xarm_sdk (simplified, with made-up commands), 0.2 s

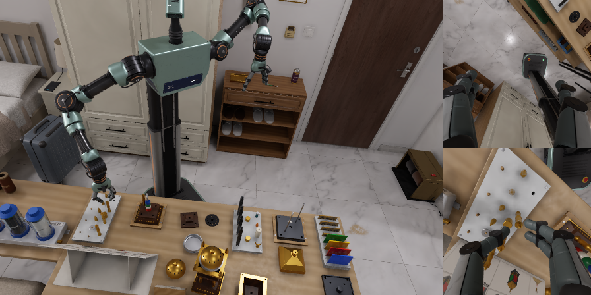R 251 -530 127, 0 0 -100, 4 100 0, 24, tips 0 -21 146, 12 20 147, -12 20 147. L 314 326 581, 0 0 -100, 0 -100 0, 126, tips 0 75 145, 12 -74 147, -12 -74 147. Base. Camera 1280 -697 1377, -56 49 -67, 59 80 9
right.set_servo_cartesian([251.4, -529.6, 127.4, 179.8, -0.1, 177.9])
right.set_gripper_position(162)
right.move_thumb(0.0, -21.0, 145.8)
right.move_index(11.5, 20.0, 146.7)
right.move_middle(-11.5, 20.3, 147.0)
left.set_servo_cartesian([313.7, 325.6, 580.9, -179.9, 0.1, 0.0])
left.set_gripper_position(850)
left.move_thumb(0.0, 75.1, 145.4)
left.move_index(11.5, -74.1, 146.5)
left.move_middle(-11.5, -74.1, 146.5)
base.move(0.0, 0.0, 0.0)

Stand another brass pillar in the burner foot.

right.set_servo_cartesian([251.5, -529.4, 117.6, 180.0, 0.0, 177.9])
right.move_thumb(0.0, -20.5, 145.7)
right.move_index(11.5, 20.3, 146.7)
right.move_middle(-11.5, 21.1, 147.0)
left.set_servo_cartesian([313.8, 325.6, 580.9, -180.0, 0.1, 0.0])
base.move(0.0, -0.1, 0.0)
